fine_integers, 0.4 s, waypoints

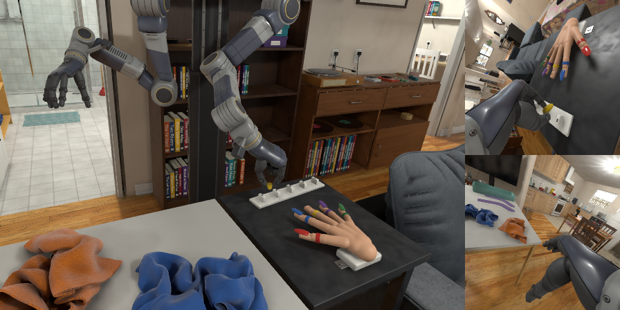R 226 -433 232, 36 15 -92, 87 -42 27, 96, tips 15 -12 123, 21 106 124, 4 106 125, -13 107 122, -28 104 102. L 458 108 74, -23 10 -97, -25 -97 -5, 4, tips 15 -32 124, 16 -59 126, 6 -44 69, -10 -41 61, -21 -40 55. Base. Camera 1216 -168 510, -89 19 -41, 18 98 6
22631,-43316,23175,25138,16557,5979,9600,1494,-1202,12307,2112,10563,12425,395,10632,12533,-1255,10667,12163,-2815,10435,10223,45798,10771,7368,-30213,3742,3658,421,1486,-3229,12448,1608,-5928,12594,633,-4371,6889,-970,-4082,6125,-2136,-4017,5546,0,0,0

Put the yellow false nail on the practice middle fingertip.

22641,-43296,23199,25131,16552,5975,9600,1492,-1200,12307,2112,10562,12425,393,10631,12533,-1256,10666,12164,-2816,10434,10224,47928,13729,8485,-25737,14752,2799,0,1683,-3727,12348,1667,-5456,12466,626,-4362,6872,-980,-4101,6166,-2135,-4016,5450,-2,-1,-1
